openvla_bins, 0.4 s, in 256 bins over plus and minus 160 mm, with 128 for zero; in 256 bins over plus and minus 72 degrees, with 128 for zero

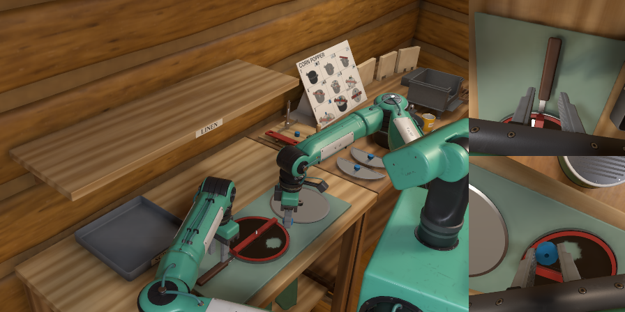R 159 191 1474, -1 85 53, -13 52 -84, 31. L -45 267 1351, -2 85 53, -76 -36 55, 34. Base. Camera 1010, 1 -85 -52

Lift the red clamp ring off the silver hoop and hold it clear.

165 148 149 128 144 138 39 179 95 178 128 128 127 80 128 128 128
